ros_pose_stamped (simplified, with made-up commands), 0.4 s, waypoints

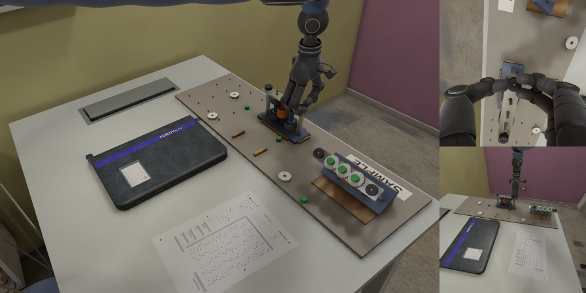R 631 -810 127, -1 0 -100, -83 56 1, 12, tips 0 -18 157, 15 15 159, -15 17 160. Base. Camera -230 -836 705, 72 25 -65, 27 -96 -7
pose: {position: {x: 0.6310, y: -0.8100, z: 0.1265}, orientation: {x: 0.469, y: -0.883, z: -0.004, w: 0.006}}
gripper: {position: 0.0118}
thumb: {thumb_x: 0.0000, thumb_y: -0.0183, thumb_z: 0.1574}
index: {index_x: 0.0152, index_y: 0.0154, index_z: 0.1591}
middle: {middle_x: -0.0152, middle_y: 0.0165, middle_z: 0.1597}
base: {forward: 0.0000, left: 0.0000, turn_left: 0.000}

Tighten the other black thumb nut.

pose: {position: {x: 0.6306, y: -0.8101, z: 0.1278}, orientation: {x: 0.330, y: -0.944, z: -0.007, w: 0.005}}
gripper: {position: 0.0000}
thumb: {thumb_x: 0.0000, thumb_y: -0.0040, thumb_z: 0.1494}
index: {index_x: 0.0152, index_y: 0.0043, index_z: 0.1533}
middle: {middle_x: -0.0152, middle_y: 0.0032, middle_z: 0.1535}
